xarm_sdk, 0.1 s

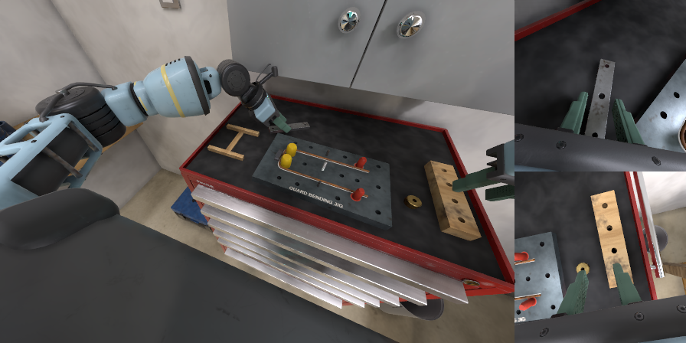R 477 -265 97, 36 0 -93, -1 -100 0, 37. L 644 118 21, 37 -59 -71, -84 -54 1, 37. Base. Camera 186 28 344, 59 23 -77, 37 -93 0
right.set_servo_cartesian([477.0, -265.3, 96.5, -179.8, -20.9, -0.8])
right.set_gripper_position(290)
left.set_servo_cartesian([644.4, 117.7, 21.1, 179.5, -44.6, -57.1])
left.set_gripper_position(287)
base.move(0.0, 0.0, 0.0)

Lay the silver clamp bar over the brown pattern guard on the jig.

right.set_servo_cartesian([476.9, -265.4, 96.5, -179.8, -20.9, -0.8])
left.set_servo_cartesian([645.9, 114.0, 18.1, 179.5, -44.6, -57.3])
